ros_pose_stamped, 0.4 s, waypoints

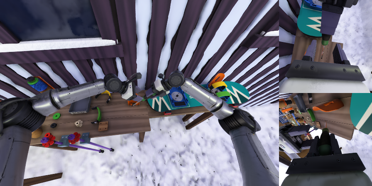R 537 -103 195, -2 71 -70, -1 -70 -71, 29. L 536 -35 207, 0 -71 -71, -100 0 0, 50. Base. Head -6 55. Camera 232 -8 662, 57 -6 -82, -11 -99 0
right_pose: {position: {x: 0.5373, y: -0.1034, z: 0.1953}, orientation: {x: -0.923, y: 0.003, z: 0.010, w: 0.385}}
right_gripper: {position: 0.0287}
left_pose: {position: {x: 0.5362, y: -0.0348, z: 0.2072}, orientation: {x: 0.655, y: -0.652, z: 0.271, w: 0.270}}
left_gripper: {position: 0.0502}
base: {forward: 0.0000, left: 0.0000, turn_left: 0.000}
head: {pan: -0.107, tilt: 0.960}

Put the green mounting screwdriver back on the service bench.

right_pose: {position: {x: 0.5369, y: -0.0939, z: 0.2037}, orientation: {x: -0.921, y: -0.008, z: 0.006, w: 0.389}}
right_gripper: {position: 0.0004}
left_pose: {position: {x: 0.5366, y: -0.0356, z: 0.2076}, orientation: {x: 0.655, y: -0.652, z: 0.271, w: 0.270}}
base: {forward: 0.0000, left: -0.0009, turn_left: 0.000}
